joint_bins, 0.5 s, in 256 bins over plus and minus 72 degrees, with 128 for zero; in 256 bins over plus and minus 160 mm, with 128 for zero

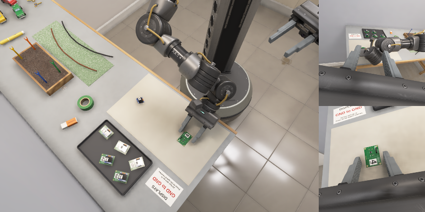R joints 41 32 -61 87 -40 -89 -46, 606 -340 837, 53 -54 -65, -72 -70 0, 50. L joints 57 19 -61 125 -43 -41 -95, 470 -98 1129, 41 -85 -33, -90 -44 1, 48. Torso joints 806. Camera 845 -427 1556, -45 -1 -89, 5 100 -4

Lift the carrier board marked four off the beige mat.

128 128 129 128 128 128 128 56 128 128 128 128 128 128 128 111 128
